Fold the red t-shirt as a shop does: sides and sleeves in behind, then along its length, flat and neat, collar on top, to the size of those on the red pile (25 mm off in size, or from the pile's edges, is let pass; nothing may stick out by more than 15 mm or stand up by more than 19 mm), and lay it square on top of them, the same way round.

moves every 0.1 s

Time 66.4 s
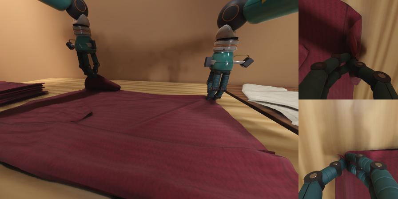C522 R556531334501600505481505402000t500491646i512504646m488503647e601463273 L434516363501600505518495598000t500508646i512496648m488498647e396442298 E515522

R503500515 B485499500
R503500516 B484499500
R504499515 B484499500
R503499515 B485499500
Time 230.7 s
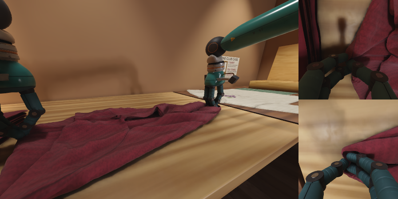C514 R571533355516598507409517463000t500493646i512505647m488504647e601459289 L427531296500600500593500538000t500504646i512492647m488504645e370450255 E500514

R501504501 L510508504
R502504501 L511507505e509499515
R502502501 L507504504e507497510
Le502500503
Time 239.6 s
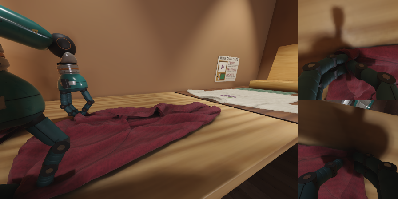C514 R459537271507600505422508438017t500483645i512516647m488517646e515435281 L433537336509600501599491513000t500507640i512492643m488493644e386457279 E500514

R502500502t500505500i500495500m500495500 L503500500t500485493i500514494m500514494
R502500501t500505500i500495500m500495500 L503500500t500485492i500515494
R502500501t500505500i500494500m500495500 L503500500t500484492m500515493
R502500502t500505500i500494500m500495500 L502501501i500516493
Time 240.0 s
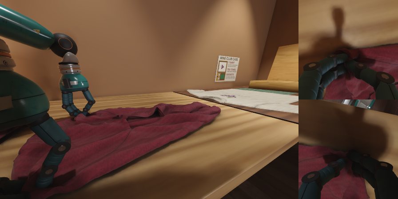C514 R460537272507600505422508438007t500488646i512511647m488512647e516435282 L434537336509600501599491513000t500506641i512491644m488493644e386457279 E500514

R502500502t500505500i500494500m500495500 L502501501t500483491m500516493
R502501502t500506500i500493500m500494500 L503500500
R502501502t500507499i500493499m500494499 L503500500
Rt500502499i500492499m500493499 Li500517492
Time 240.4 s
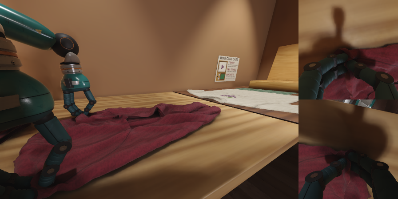C514 R461537273507600505422508438002t500490647i512508648m488510648e516435282 L436537337509600501599491513000t500506641i512491645m488493645e387457280 E500514

Ri500497498m500492498
Rt500509496i500492496m500493497
Rt500520490i500485492m500487493
Rt500529484i500478488m500480489
Rt500531482i500476487m500477488
Rt500531482m500477488
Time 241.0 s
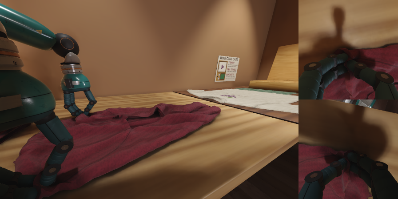C514 R461537273507600505422508438000t500490646i512506648m488508647e517435282 L436537337509600501599491513000t500506642i512491645m488493645e387457280 E500514

R500500499 L500499500
R500495498501499500500 L499494501500499499500
R501488497502499500500 L499488502500497499500
R502482495502500501500 L499482504501495498500t500482490
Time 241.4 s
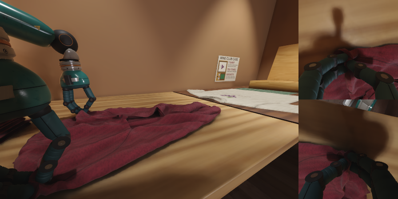C514 R461533272507600507422509438000t500491646i512507648m488508647e517432281 L435533337510600501598490516000t500506642i512491645m488493645e387456279 E500514

R503478494502500501500 L500478505501494497500
R505474494503500501500 L499474506501493497500m500517492e499489497
R506472494504500501500e505486494 L499473507501492497500e500487496
R508472494506500501500e511475488 L501472509502492497500
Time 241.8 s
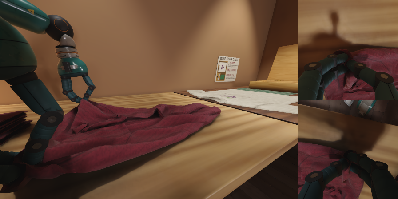C514 R464523269505599512422512438000t500491646i512507648m488508647e521424279 L435522340514599505595485527000t500506642i512491645m488493645e386452277 E500514

R510473494506499501500e511471483 L502475509502493497500
R510474495506499501500e511473484 L503473510502493497500
R511479495506499501500e511481489 L503478510502494498500
R510483497505500500500e511489496 L504483509502495499500
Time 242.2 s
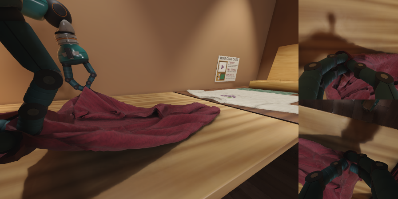C514 R468512268503597522423516438000t500491646i512507648m488508647e525413272 L436512345517598510592481535000t500506642i512491645m488493645e386449277 E500514

R508487498503500500500e511497503 L504487507502496499500
R505493499e507500504 L502493504501498499500
Re502501502
hold
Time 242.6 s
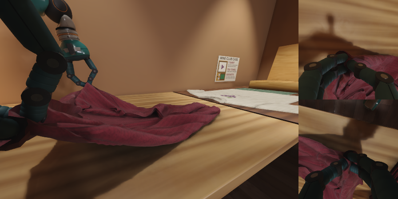C514 R470509267503597524423517439000t500491646i512507648m488508647e529412273 L437509346518598511590479537000t500506642i512491645m488493645e387447277 E500514

hold
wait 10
R500496500501500500500 L500496500
R500489500e501491499 L500487500501500500500e498502499
R500481499501500500500e501483498 L500477500e498498498
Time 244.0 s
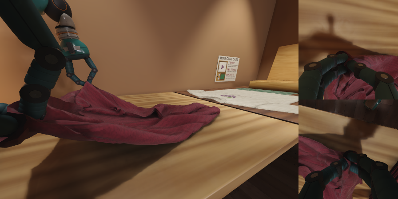C514 R470509267503597525423518439000t500491646i512507648m488508647e529412273 L437508346518598512591479537000t500506642i512491645m488493645e386449277 E500514

R499474500501500500500e502477495 L500471500501500500500e501490497
R500472499501500500500e504476494 L500470499501500500500e503488497
R500473500e504476492 L500472500e504485496
R500477500501500500500e502477491 L500476500e506484496
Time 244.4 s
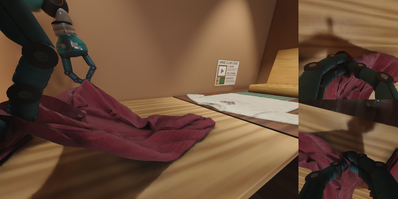C514 R470508265503596526423519439000t500491646i512507648m488508647e530414268 L437506344518597514590478537000t500506642i512491645m488493645e387456273 E500514

R500480500e502479490 L500480500e507484496
R500483500e502481490 L500483500e507486495
R501486499499500500500e503485492 L500489499e509490495
R500489500e502486490 L500492501499500500500e513491495
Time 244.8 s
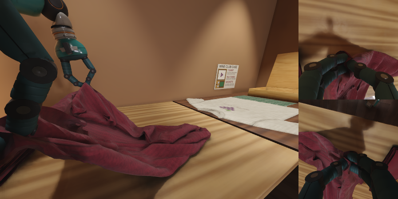C514 R470512264503596527423519439000t500491646i512507648m488508647e531417263 L437510343518598513591479537000t500506642i512491645m488493645e391461271 E500514

R500496501498500500500e501493494 L500503501498500500500e513498497
R501503501497500500500 L500511500e507505500
hold
hold
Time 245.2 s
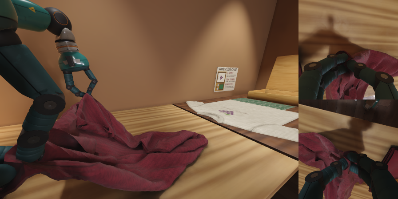C514 R470518264503597523423517439000t500491646i512507648m488508647e531422262 L437519343518598511591480537000t500506642i512491645m488493645e395468270 E500514

hold
hold
L500498500500500500500
hold
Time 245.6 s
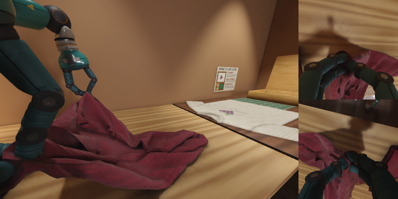C514 R470517264503597524423517439000t500491646i512507648m488508647e532421262 L437517343518598511591479537000t500506642i512491645m488493645e394467270 E500514

hold
hold
hold
hold
hold
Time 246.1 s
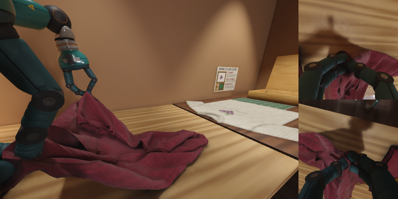C514 R470517264503597524423517439000t500491646i512507648m488508647e532421261 L437517343518598511591480537000t500506642i512491645m488493645e394467270 E500514

hold
hold
hold
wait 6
R504492502502499501500 L502491502502498499500
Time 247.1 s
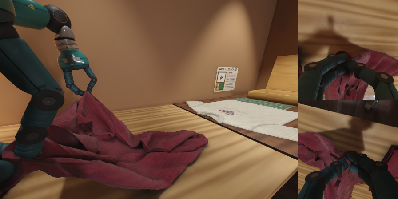C514 R470517264503597524423517439000t500491646i512507648m488508647e532421261 L437517343518598511590479537000t500506642i512491645m488493645e394467270 E500514

R509484505504497501500 L503482505503497499500
R514476508505495501500 L504473507505496499500
R517472509505495501500 L505470508506495498500
R518467510506494502500 L504465510508494498500
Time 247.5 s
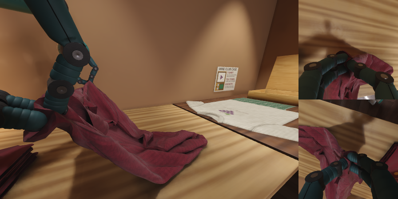C514 R476506268498595532427520435000t500491646i512507648m488508647e541415259 L439505347519596521587474542000t500506642i512491645m488493645e395463269 E500514

R519464512507493502500 L503462510508494498500
R519462512508493502500 L503459510508494497500
R519462512508493502500 L503460509509494497500
R518462512508493502500 L503460508509494498500
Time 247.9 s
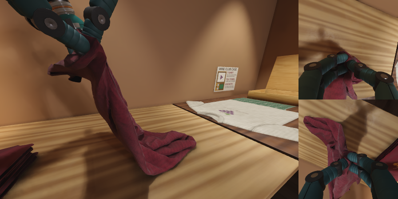C514 R484489274491590542434526430000t500491646i512506648m488507647e557409255 L440488351520592535582465545000t500506642i512491645m488493645e395457268 E500514

R517461512508493502500 L502460508509493498500
R516460511508493502500 L501459508509493498500
R515461511508493502500 L501459506508494498500
R513460511508493502500 L501459505508494497500
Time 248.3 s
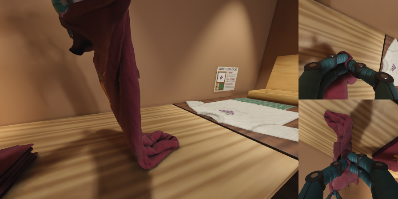C514 R491472279482584551441532426000t500492646i512506648m488507647e573406250 L441469354519586548576456548000t500506642i512491645m488493645e396450267 E500514

R512459512508494502500e528497485 L500459505509493497500i500517492
R510459511508493502500e525499487 L499459504509492498500
R509459511508493502500e523501489 L499458502509492499500
R509458511508493502500e521501489 L500457501508492499500
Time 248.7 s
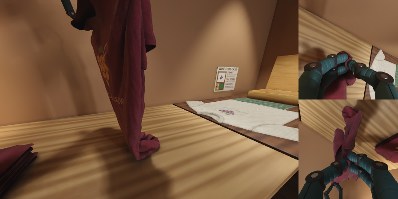C514 R495453284474577558447539424000t500492646i512506648m488507647e584406244 L441451356515578561569448550000t500506642i512492645m488493645e398443266 E500514

R509459511507493502500e519503492 L499461501507491500500
R508458511507493502500e516503493 L498458501508490500500
R507459511506493502500e512503495 L497460502508490500500
R507459511506493502500e511504497 L495460501508491500500
